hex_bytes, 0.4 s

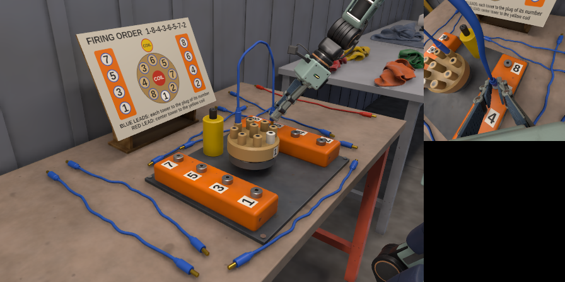R 191 396 980, -59 81 -2, -3 0 100, 16. Base. Camera 1311, 0 45 89, 100 0 0

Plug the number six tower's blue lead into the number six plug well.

7EA80081F800800800FFF800800800
